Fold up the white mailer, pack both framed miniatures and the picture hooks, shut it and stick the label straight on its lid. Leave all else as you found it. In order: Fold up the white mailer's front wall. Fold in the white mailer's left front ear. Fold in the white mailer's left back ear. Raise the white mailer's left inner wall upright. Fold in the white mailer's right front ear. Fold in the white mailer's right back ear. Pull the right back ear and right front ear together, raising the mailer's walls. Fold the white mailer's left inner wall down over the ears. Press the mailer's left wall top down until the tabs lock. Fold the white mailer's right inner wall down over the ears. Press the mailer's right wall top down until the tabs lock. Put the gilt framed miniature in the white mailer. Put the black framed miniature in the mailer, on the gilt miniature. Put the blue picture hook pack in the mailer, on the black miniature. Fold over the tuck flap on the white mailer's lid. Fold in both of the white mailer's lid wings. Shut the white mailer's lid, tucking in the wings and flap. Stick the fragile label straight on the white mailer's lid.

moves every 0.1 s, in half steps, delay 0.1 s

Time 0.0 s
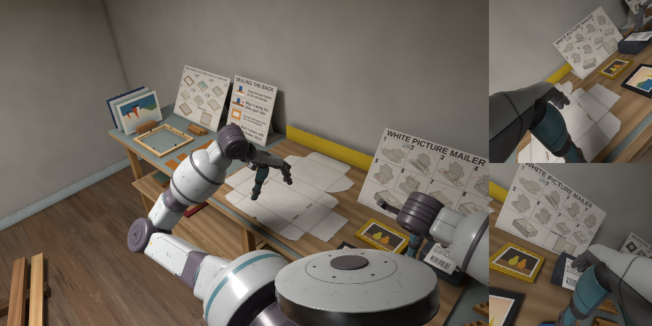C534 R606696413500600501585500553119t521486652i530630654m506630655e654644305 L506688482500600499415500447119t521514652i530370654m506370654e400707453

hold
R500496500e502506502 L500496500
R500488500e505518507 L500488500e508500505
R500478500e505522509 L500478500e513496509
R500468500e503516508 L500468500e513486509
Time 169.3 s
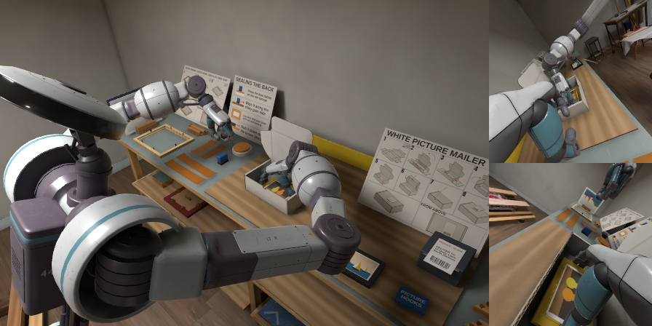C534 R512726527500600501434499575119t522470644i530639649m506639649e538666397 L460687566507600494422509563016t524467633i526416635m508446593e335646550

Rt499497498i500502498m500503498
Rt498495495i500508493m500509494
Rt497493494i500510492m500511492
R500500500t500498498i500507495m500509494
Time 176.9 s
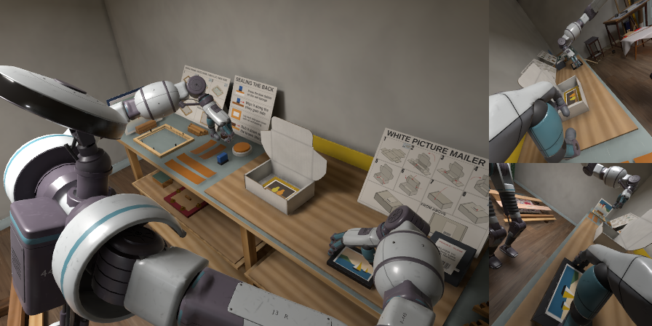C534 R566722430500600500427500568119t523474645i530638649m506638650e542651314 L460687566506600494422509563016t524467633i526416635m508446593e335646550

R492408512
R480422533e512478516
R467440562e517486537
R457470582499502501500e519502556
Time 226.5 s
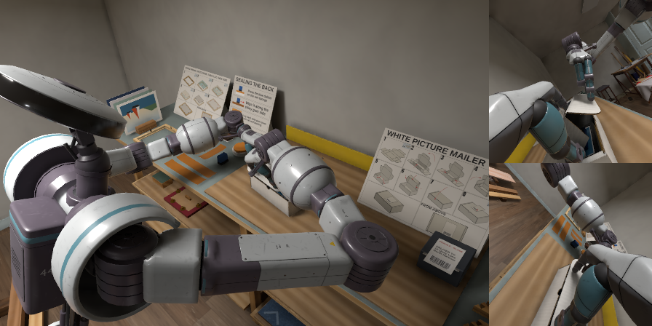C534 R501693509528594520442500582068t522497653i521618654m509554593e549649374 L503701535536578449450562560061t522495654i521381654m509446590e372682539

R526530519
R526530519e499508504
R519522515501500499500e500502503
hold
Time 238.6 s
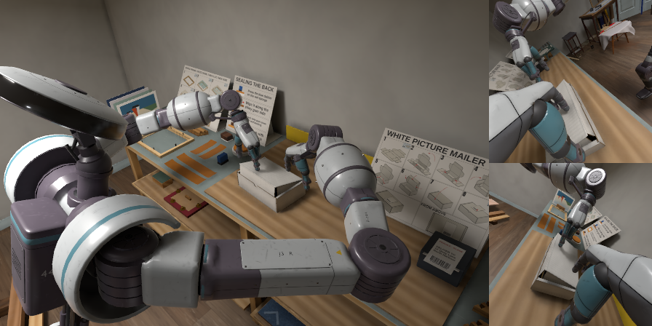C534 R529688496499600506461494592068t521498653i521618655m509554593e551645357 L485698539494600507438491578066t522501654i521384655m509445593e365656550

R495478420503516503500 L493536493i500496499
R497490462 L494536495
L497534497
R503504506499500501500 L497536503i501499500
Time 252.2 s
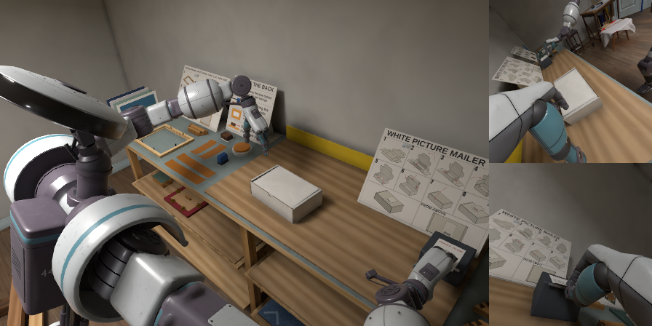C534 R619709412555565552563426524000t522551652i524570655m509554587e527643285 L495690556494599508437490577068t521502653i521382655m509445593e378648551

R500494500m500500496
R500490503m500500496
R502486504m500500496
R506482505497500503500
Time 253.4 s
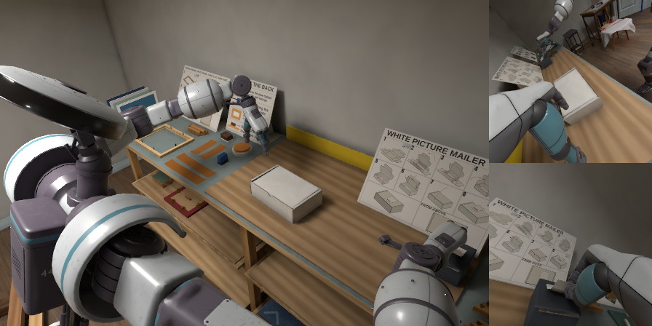C534 R625694417539584537577448537000t522552651i525567654m509555579e531636288 L495690556494599508437490577068t521502653i521382655m509445593e378648551

R521444525482500519500e524478533
R516438521485500516500
R513432515489500512500
R507442507492500509500
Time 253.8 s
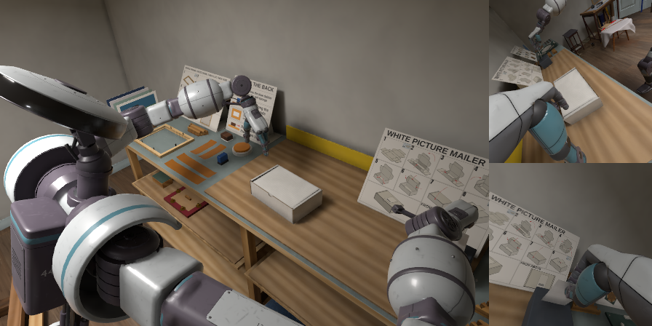C534 R629682421528592527583463542000t522552651i525567654m509555579e535632295 L495690556494599508437490577068t521502653i521382655m509445593e378648551

R503468503
R501490501
hold
hold
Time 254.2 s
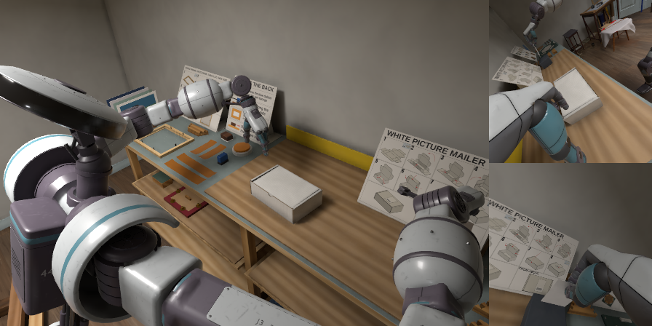C534 R630676422525594524584466543000t522552651i525567654m509555579e536631296 L495690556494599508437490577068t521502653i521382655m509445593e378648551

R466500531501500499500
R430502561501500496500
R413502577501502496500
R414502576503502497500e515506528
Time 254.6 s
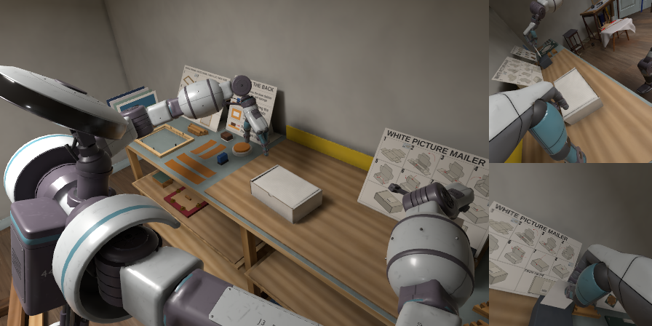C534 R621677430527593525583464543000t522552651i525567654m509555579e537633298 L495690555494599508437490577068t521502653i521382655m509445593e378648551

R415500577503500497500e517506532
R418502574503500497500e519510539
R417502576503502497500e522514547
R415504574503502497500e522516553
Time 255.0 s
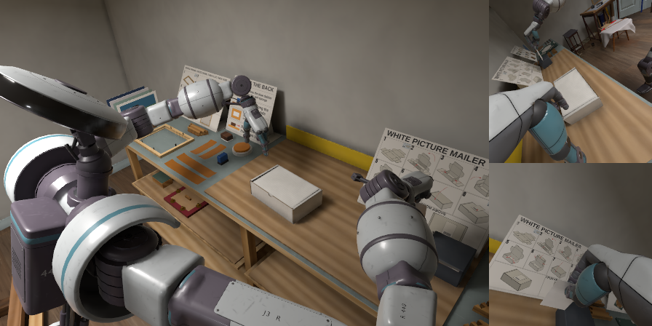C534 R603676445530592527583461541000t522552651i525567654m509555579e541635306 L495690556494599508437490577068t521502653i521382655m509445593e378648551

R415502577e524516560
R417500576501500496500
R415504574501502496500
R417502576503502497500e522522577
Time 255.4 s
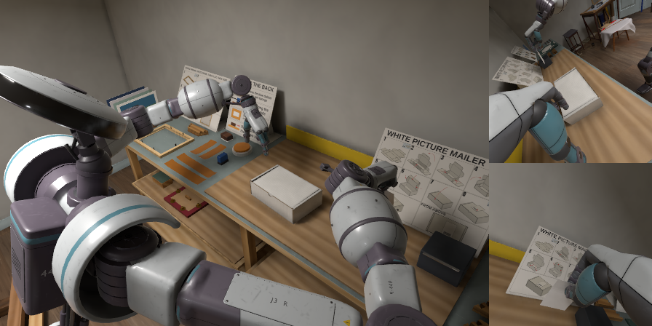C534 R585677461532590529582458539000t522552651i525567654m509555579e546639320 L495690556494599508437490577068t521502653i521382655m509445593e378648551

R417502576503502497500e520518581
R417502576e518520587
R415504574501500496500e514522594
R417502576503502497500e511522597
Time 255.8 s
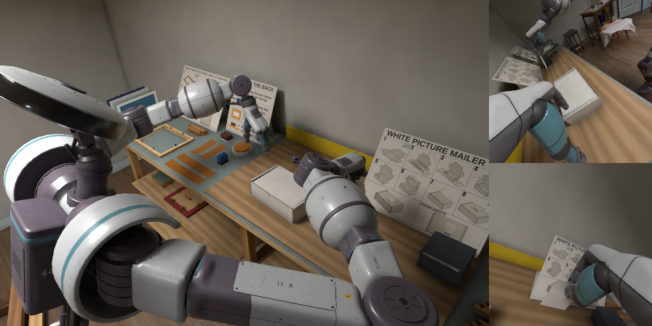C534 R568677477534589530582456537000t522552651i525567654m509555579e550643338 L495690556494599508437490577068t521502653i521382655m509445593e378648551

R417502576503502497500e507522602
R417502576501500496500e502522605
R415504574501500496500e497520606
R415502574504502496500e493520611
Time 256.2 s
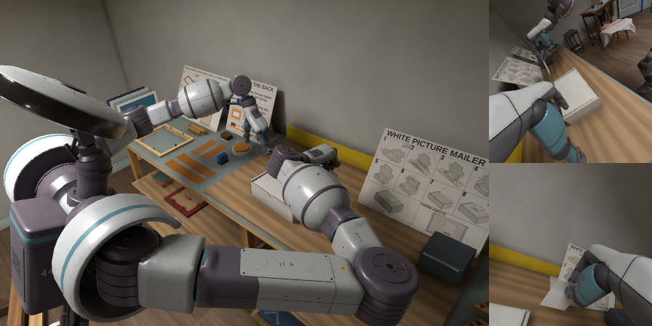C534 R550677493537587532581453536000t522552651i525567654m509555579e550648359 L495690556494599508437490577068t521502653i521382655m509445593e378648551

R417500576504502496500e486518612
R418504574e481518610 L504502496499500501500
R425510567503502497500e477518599 L530512479493498510500
R436526552e478524580 L558532455487498518500
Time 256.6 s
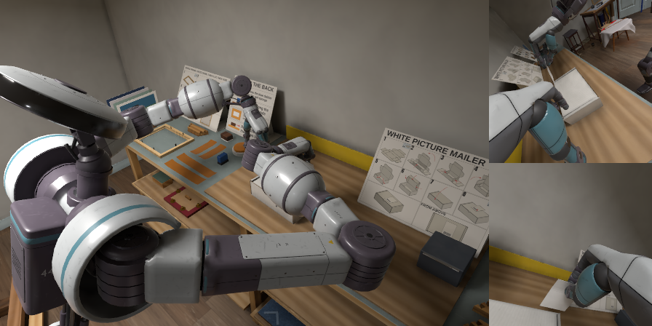C534 R533678508539586533580450534000t522552651i525567654m509555579e547652382 L496690555493599507437490577068t521502653i521382655m509445593e382648550

R461540527e483526545 L575538442483498522500
R482548502e491526510 L573536445484496520500
R485544484e495524493 L545520466491498513500
R475536477e495522490 L515506487
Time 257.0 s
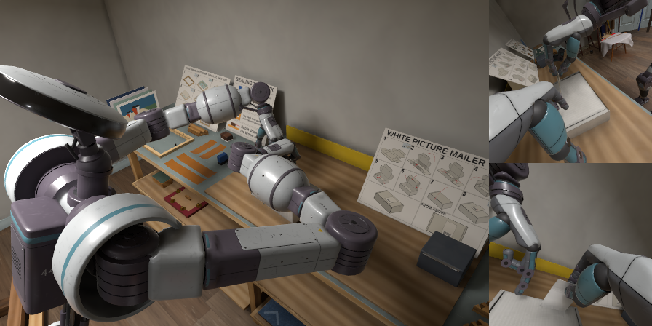C534 R525686513540585533580450533000t522552651i525567654m509555579e544657387 L509698544478597495437490577068t521502653i521382655m509445593e401651545

R469534477t501510497i502490496e495522490
R468536479e494522495
R474546478499500499500e494526495
R481548482e493526496
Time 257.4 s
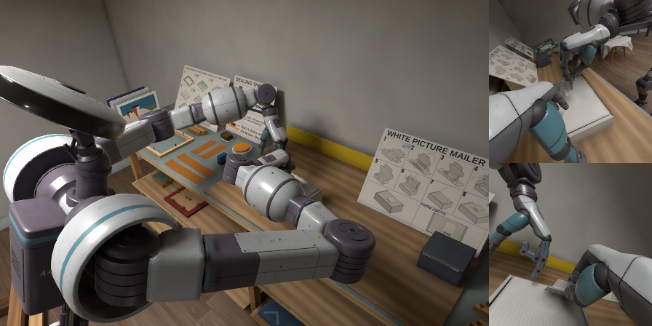C534 R519694508540585534580449533000t521551652i525567654m509555579e543662385 L509698544477597495437490577068t521502653i521382655m509445593e401651545

R485546486e491524495
R487542491e494522495
R491524495
hold
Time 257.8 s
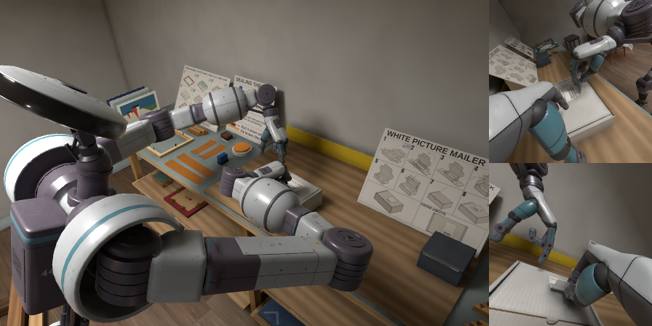C534 R516703505541585534579449533000t521552652i525567654m509555579e542667385 L510698543477597495437490577068t521502653i521382655m509445593e401651545

hold
hold
L520506472
L540512445
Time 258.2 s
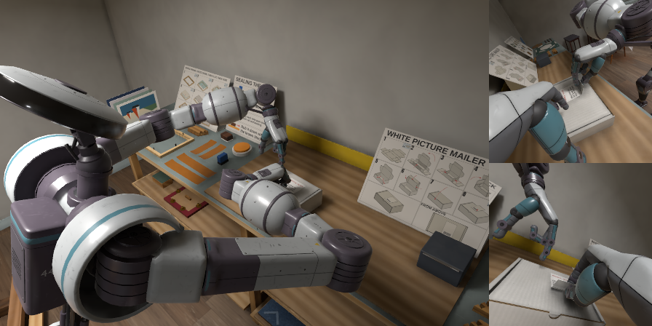C534 R516703505541585533579449533000t521552652i525567654m509555579e542666385 L510698543477597495437490577068t521502653i521382655m509445593e402651544

L551514427e540506483
L548516433e536504484
L535522453
L519536474
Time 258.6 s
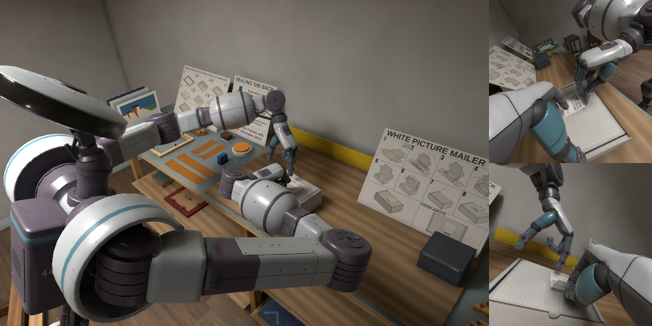C534 R516703505540585533579449533000t521552652i525567654m509555579e542667385 L520701529477597495438489577068t521502653i521382655m509445593e409653541

L505538491
R500500500 L500538497
L500524500
hold
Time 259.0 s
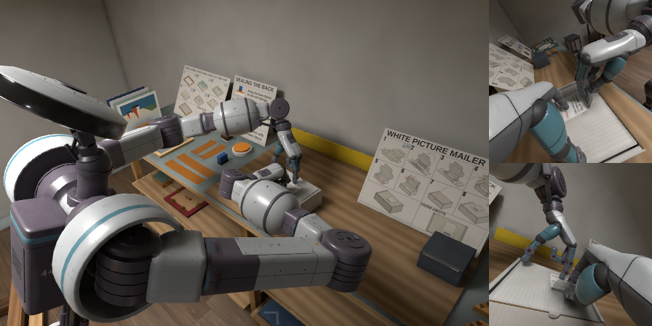C534 R516703505541585533579449533000t521552652i525567654m509555579e542666385 L521706527479597494437491577068t521502653i522382655m509445593e410656539

hold
hold
Rt502507497i501492497
Rt500502499i500497499
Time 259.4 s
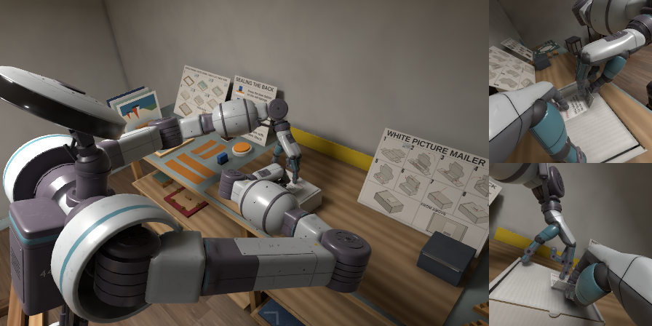C534 R516703505541585533579449533000t521552652i525567654m509555579e542667385 L521707527480598493437493577068t521502653i522383655m509445593e409657540

Rt500499500i500501500 Li499498500
hold
Rt500499500i500501500
Rt500499500i500501500 Li499497499
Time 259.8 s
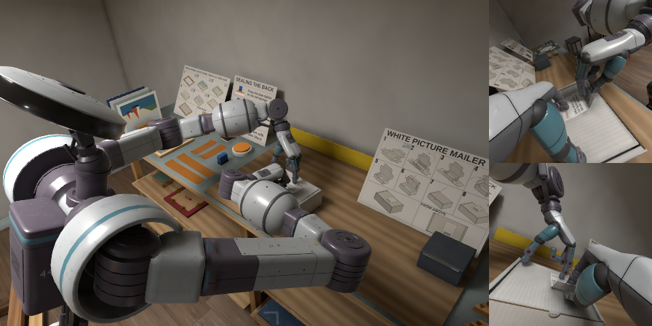C534 R515703505541585533579449533000t521550652i525568654m509555579e542667385 L521707527480598493437493577068t521502653i521383655m509445593e409657540

Rt500497500i499503500
Rt500490500i499508500m500500502
Rt500484501i498512501m500497505
Rt501481501i498511501m500499508 Li499496499
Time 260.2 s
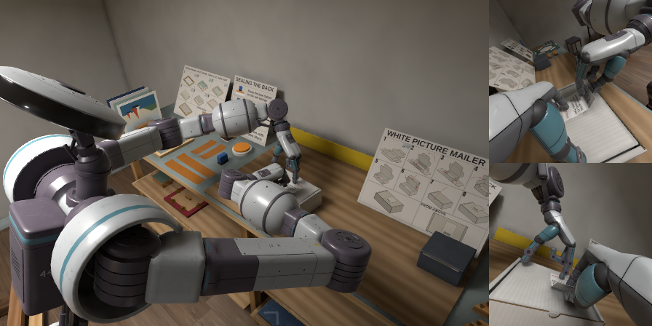C534 R516703505541585533579449533000t520544652i524574654m509555580e542667384 L521707527480598493437493577068t521502653i521383655m509445593e409657540

Rt502484501m500500505
Rt502488501m500500503
Rt500500501i500501500m500500503 Li500499500
Rt500505500
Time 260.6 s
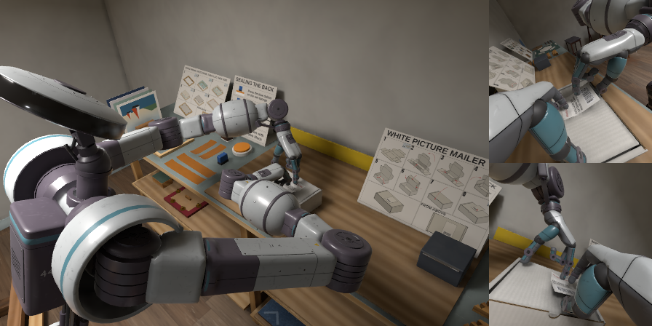C534 R516703505541585534579449533021t522526653i523583655m509554587e542666385 L521707527480598493437493578069t521502653i521380654m509445593e409657540

Rt500506500m500500503
Rm500500503 Li500501501
R501502501499500501500
R497506500488496508500m500501502 Li499501500
